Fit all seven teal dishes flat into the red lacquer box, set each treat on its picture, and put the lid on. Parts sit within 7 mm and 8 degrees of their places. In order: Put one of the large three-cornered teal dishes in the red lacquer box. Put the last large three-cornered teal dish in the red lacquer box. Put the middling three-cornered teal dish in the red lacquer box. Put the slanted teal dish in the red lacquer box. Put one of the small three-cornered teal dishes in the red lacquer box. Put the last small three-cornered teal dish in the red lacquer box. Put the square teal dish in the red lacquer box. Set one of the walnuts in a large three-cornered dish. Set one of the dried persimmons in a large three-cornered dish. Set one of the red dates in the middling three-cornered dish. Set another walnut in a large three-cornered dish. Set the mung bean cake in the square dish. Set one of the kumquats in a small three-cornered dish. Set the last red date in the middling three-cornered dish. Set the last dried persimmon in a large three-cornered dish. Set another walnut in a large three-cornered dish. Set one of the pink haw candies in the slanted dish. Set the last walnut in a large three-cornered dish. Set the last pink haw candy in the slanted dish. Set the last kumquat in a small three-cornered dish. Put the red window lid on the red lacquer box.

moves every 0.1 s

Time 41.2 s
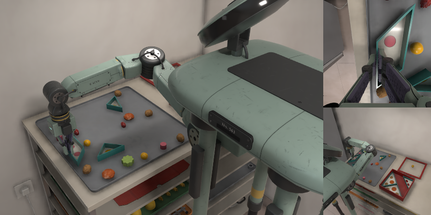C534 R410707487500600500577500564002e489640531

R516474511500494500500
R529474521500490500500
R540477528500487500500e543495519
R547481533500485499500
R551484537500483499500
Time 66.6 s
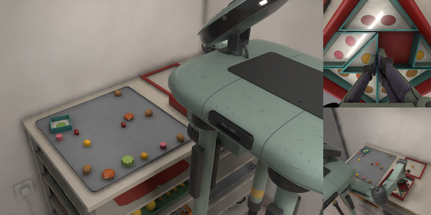C534 R550704580500600501599500484002e607639509

R500506500
R499506500
R499505500
R499505499
R499506499
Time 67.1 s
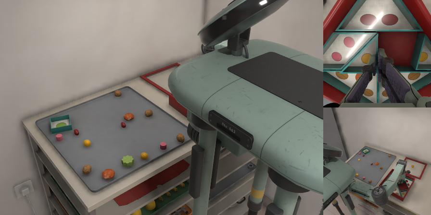C534 R550707580500600501599500484002e607640509

R499506500
R499505500
R499505500
R500505500
R500504500
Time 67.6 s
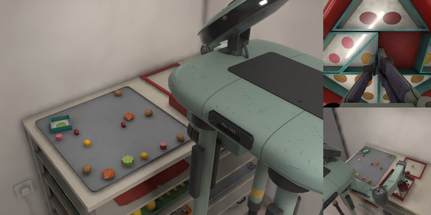C534 R550710580500600501599500484002e607641510

hold
hold
R500501499
R501501499500500500510
R501501499500500500507
hold
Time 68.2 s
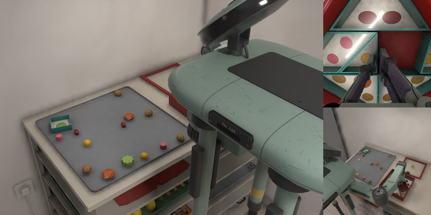C534 R550711580500600501599500484009e607642510

hold
R499498500
R499490500
R498480499500500500523
R490472497500499500500
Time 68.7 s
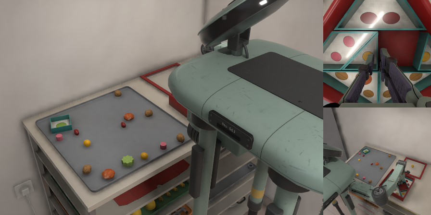C534 R549707580500600501599500484014e607640509

R478469494500498500500e492490505
R461471491500496500500e489501515
R449476487499495500500e483500522
R439482484499495500500e475493526
R437488483500495500500
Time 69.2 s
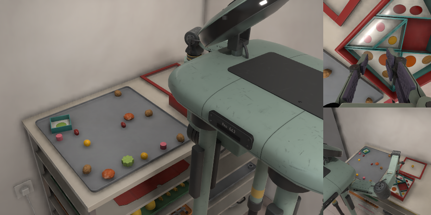C534 R531694575500600501599500490039e599636517

R435492483500494500500e468497530
R434495483500494501500e464508535
R435498483499494501500e461507533
R435499483499494501500e456500529
R436500483500494500500e452495525
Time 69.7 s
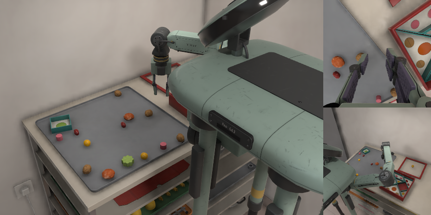C534 R493690564500600500600500502039e578636533

R436502483500494500500e449497523
R433503483500494501500
R435504483500494501500
R434504483500494501500
R436505484501494501500
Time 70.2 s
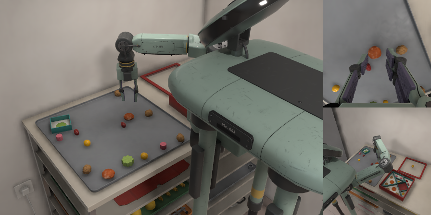C534 R459692554500600500599500513039e548635543

R435506483501494501500
R436507483500494501500
R434508483500494501500
R436508484500494501500
R434509483500494501500
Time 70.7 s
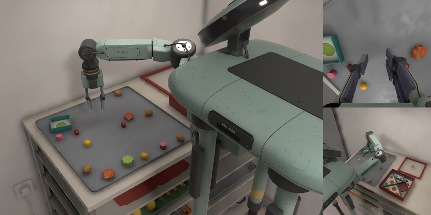C534 R424695545500600500597500524039e514638542

R435510484501494501500
R444510486501495501500
R452509488501496501500
R461509492501497501500
R469509494501497501500
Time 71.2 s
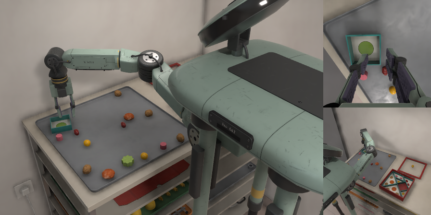C534 R396700536501600500595500532039e485645531

R481507497
R489505499500499501500
R495503500
hold
hold
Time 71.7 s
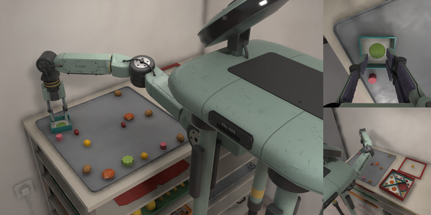C534 R390703535500600500594500534039e480647527

hold
R500507501
R500514502
R500518501
R500517500
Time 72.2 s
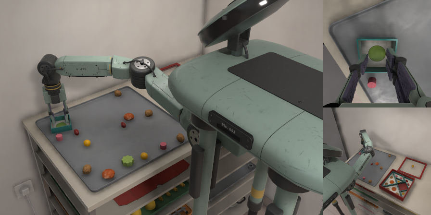C534 R390706536500600500594500534039e480649528

R500512500
R500505501500500500519
R500502500
hold
R500500500
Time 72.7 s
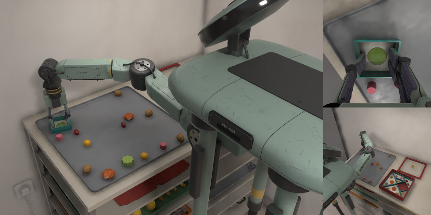C534 R390711535500600500594500534052e480651528

hold
hold
hold
hold
R505495501
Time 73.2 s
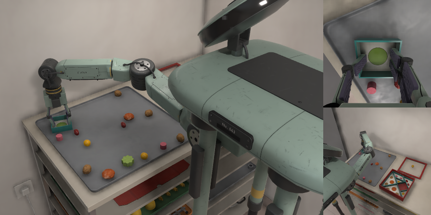C534 R390711536500600500594500534055e480651528

R511490503500501500500
R520487505500502500500
R529488507500503500500
R541487510500504500500
R550486513500504500500
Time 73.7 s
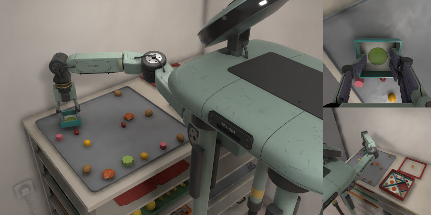C534 R402705539499600501595501530055e493645536

R556487514499504499500
R560488515499505499500e558491518
R564489516499506499500
R563490516499505500500
R564490516500505500500
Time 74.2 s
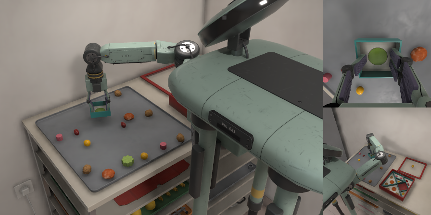C534 R434699547499600501598501521055e525639545

R563491516500505499500
R564492516499506499500
R565493516499506499500
R565493516499505499500
R563494516499505499500
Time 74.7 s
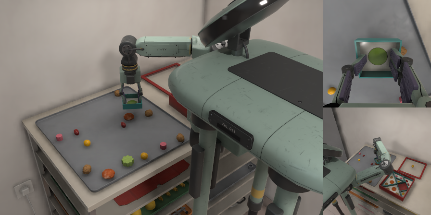C534 R464695555499600501599501512055e558636542

R564495517499506499500
R565495517500506499500
R563496516500505499500e549506476
R563497516500505500500
R564498516499505500500
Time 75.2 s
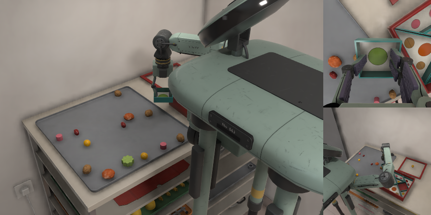C534 R501693565499600501600501501055e585638530

R564498516499505499500
R565499517500506499500
R563501516500506499500
R563503516500505499500
R561505516500505500500
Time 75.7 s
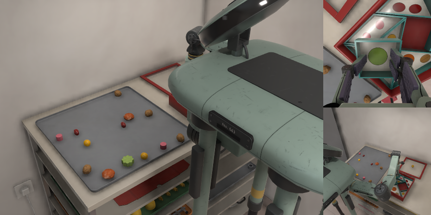C534 R536693574499600500600501491055e603641514

R555507514500505500500
R548509512500504499500
R536512509500503499500
R526514506
R515513504500501499500
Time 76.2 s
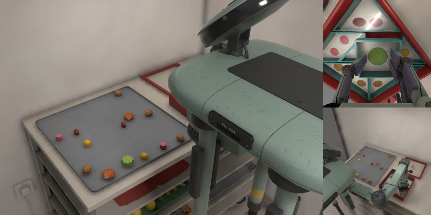C534 R559698580499600500599501485055e611646507

R506509502501501499500
hold
R500501500
R500500500500500500500
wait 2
R501501501
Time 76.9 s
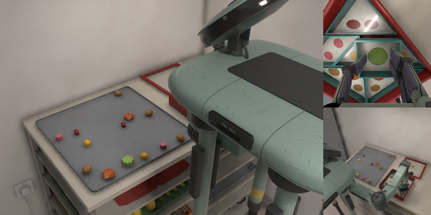C534 R560701581500600500599500484055e611647506

R502503501
R502505502
R502505502500500499500
R501505501
R500505500
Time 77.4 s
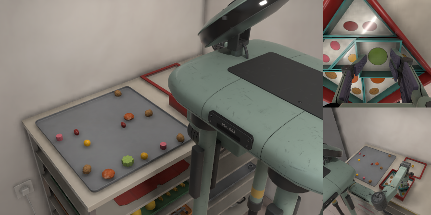C534 R561703582501600500599500484055e611648507

R500506500
R500506500
R500506500
R500505499
R500505499
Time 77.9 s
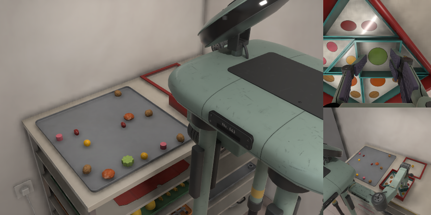C534 R561707581501600500599500484055e611649507

R500505500
R500506500
R500506499
R500506499
R500505500
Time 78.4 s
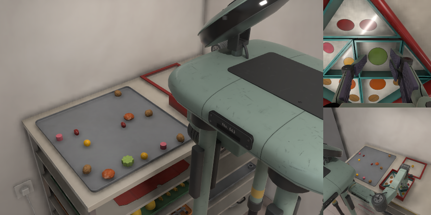C534 R561710581501600500599500484055e612651506

R500503500
R500501500
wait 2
R500500500500500500490
R500500500500500500490
R500500500500500500487
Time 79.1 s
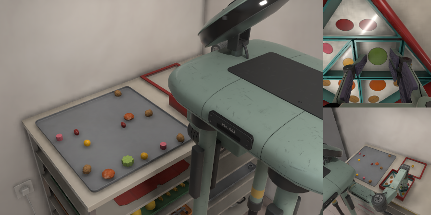C534 R561710581501600500599499484049e612651507

hold
hold
hold
R500497500
R500489500
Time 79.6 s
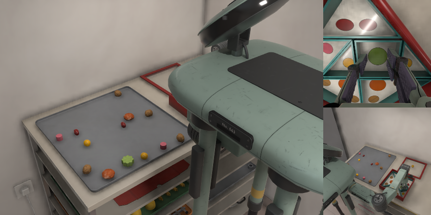C534 R561710581501600500599499484043e612651507

R497481499500499500504
R489475496500497500500
R477473493500493500500e494491506
R463475489500488500500e490492512
R452480486500484500500e486490516
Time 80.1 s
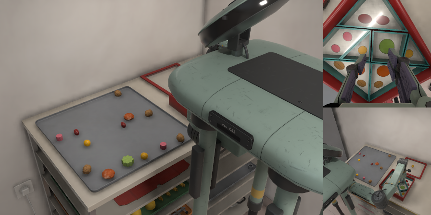C534 R554699579500600501600500491047e609646509

R446487484499482500500
R443491482499481500500
R441495482500481501500
R442498482500481501500
R442501482499481501500
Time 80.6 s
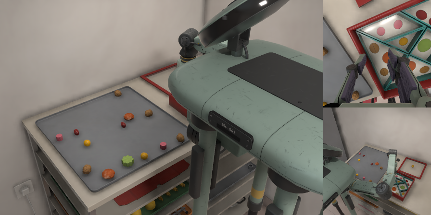C534 R522693569500600501596499528047e598642520

R441503482499480500500
R442506483500481500500
R445508483500482501500
R452510485500484501500
R459511487500486501500
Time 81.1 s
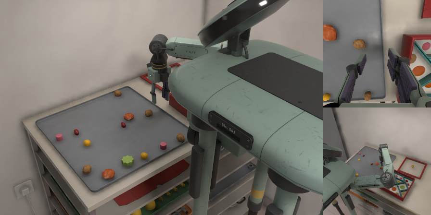C534 R493697559501600500581499559047e579642535

R468513490500490501500
R478513493500493501500
R489511497500496500500
R495508499
hold
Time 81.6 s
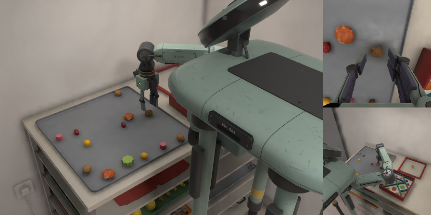C534 R482702556501600500573499568047e571644540

hold
hold
R500507500500501501500
R500515500500503501500
R500518500
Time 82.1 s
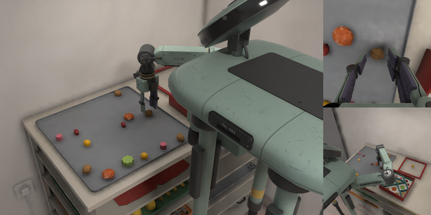C534 R482706556500600500575500566047e572646540

R500517500
R500512500
R500506500e498506502
hold
hold
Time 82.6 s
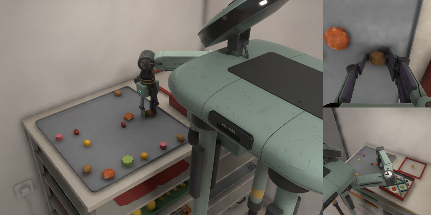C534 R482711556500600500575500566047e572649541

hold
R500500501500500500483
hold
R500500500
hold
hold
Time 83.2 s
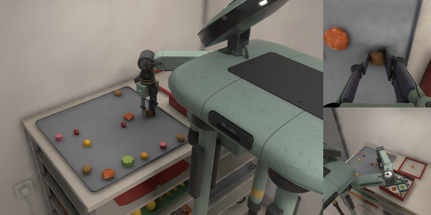C534 R482711556500600500575500566034e572649541

hold
hold
hold
R502493500
R504486499
R511479498500499500500
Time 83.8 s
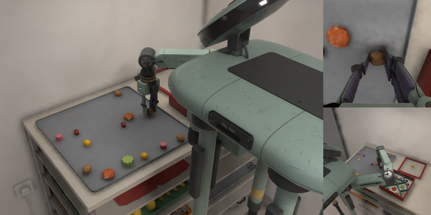C534 R483707556500600500575500566034e572648540

R520475497500498500500
R534474495500497500500
R545475493500496499500
R555478491499495499500
R560483491499495499500
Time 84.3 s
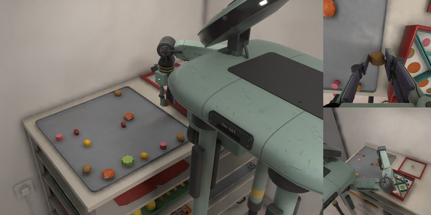C534 R502695553500600501571500570034e589643529

R564488490499494500500
R566493490499494500500
R565499490499494499500e541501446
R564504490499494499500e536502444
R557510491500495499500
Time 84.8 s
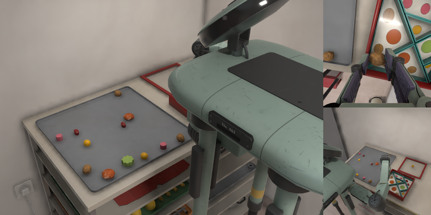C534 R540693548499600500562500578034e613646502

R548516493500496499500
R533520495499497499500
R521521497
R510518498500499499500
R503511499
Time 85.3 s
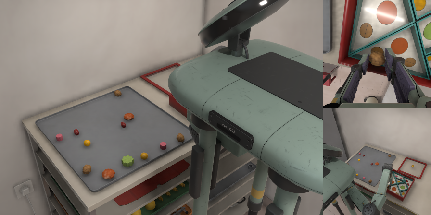C534 R553703546500600500559500581034e621655489

R501505500
hold
hold
hold
R499506500
R499512500
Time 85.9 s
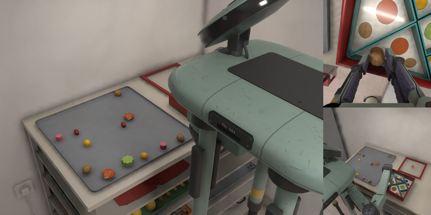C534 R553704546500600500559500581034e621656489

R499514500
R500512500
R500508500
R500504500500500500510
R500501500500500500507
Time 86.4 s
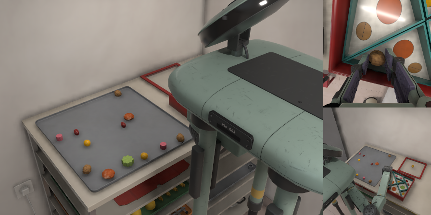C534 R553709546500600500559500581034e622658489

hold
hold
hold
hold
R500490500
R499480500500501500515
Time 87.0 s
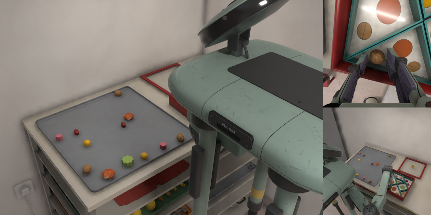C534 R553708546500600500559500581041e622658489

R493471501500504500500
R483468501500509500500
R464472502500519500500
R446480504500528500500
R437490505500533500500
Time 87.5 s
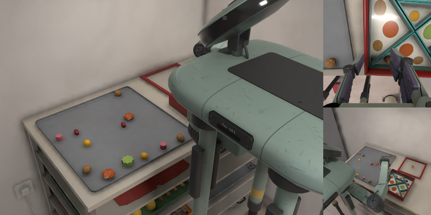C534 R538694547501600500578499562056e614644499

R433496504500536501500
R432500504500537501500e457483550
R432503504500537501500e453495552
R433506505500536501500e450504550
R432508505501536501500e446502545
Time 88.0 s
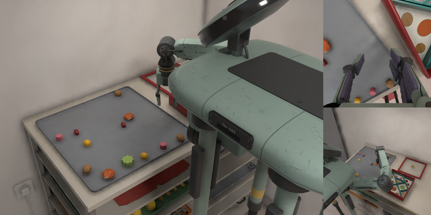C534 R499694549501600499600499494056e590636525

R433509504501535501500e444508541
R434510504501535501500e442505534
R441512504500532501500
R449512504501528501500
R460511503501521501500
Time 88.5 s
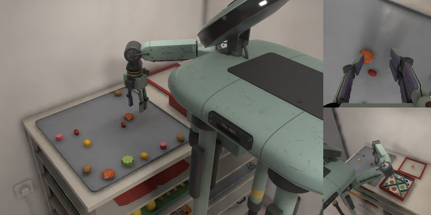C534 R468700550501600500581499441056e560636541

R469510502501516501500
R481508502500511501500
R490507502500506501500
R496504501
R499501500501501500500
